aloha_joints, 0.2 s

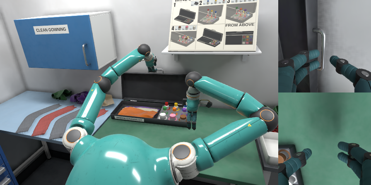R joints 139 91 -64 125 120 -104 -109, 396 -233 133, 9 0 -100, -100 1 -9, 49, tips 0 -34 146, 12 33 147, -12 33 147. L joints 149 39 -71 51 -112 81 43, 765 52 292, 76 -2 -65, 65 -1 76, 19, tips 0 19 146, 12 -18 147, -12 -17 146. Torso joints 266. Base. Camera -465 -302 698, 85 33 -42, 33 -94 -8
[2.597, 0.672, -1.232, 0.886, -1.956, 1.409, 0.757, 0.15, 0.000, 0.019, 0.146, 0.012, -0.018, 0.147, -0.012, -0.017, 0.146, 2.429, 1.589, -1.113, 2.181, 2.098, -1.824, -1.902, 0.39, 0.000, -0.034, 0.146, 0.012, 0.033, 0.147, -0.012, 0.033, 0.147, 0.266, 0.000, 0.000, 0.000]

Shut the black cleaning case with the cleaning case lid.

[2.587, 0.668, -1.234, 0.875, -1.960, 1.395, 0.753, 0.15, 0.000, 0.018, 0.145, 0.012, -0.018, 0.147, -0.012, -0.018, 0.147, 2.429, 1.588, -1.113, 2.181, 2.098, -1.823, -1.902, 0.40, 0.000, -0.034, 0.146, 0.012, 0.033, 0.147, -0.012, 0.033, 0.147, 0.266, 0.000, 0.000, 0.000]
